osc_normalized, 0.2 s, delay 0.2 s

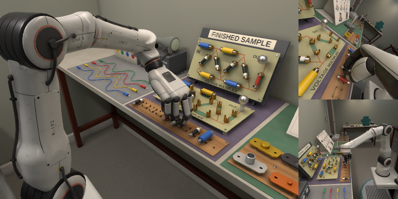R 508 40 10, 0 -3 -100, 6 -100 3, 16, tips 21 48 177, 34 85 179, 9 86 177, -14 57 93, -30 56 85. Base. Camera 29 -460 483, 51 71 -49, 79 -61 -5

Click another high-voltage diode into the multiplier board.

[0.000, 0.000, 0.000, 0.000, 0.000, 0.000, 1.00, 0.000, 0.019, -0.001, 0.000, 0.000, 0.000, 0.000, 0.000, 0.000, 0.000, 0.000, 0.000, 0.000, 0.000, 0.000, 0.000, 0.000, 0.000]
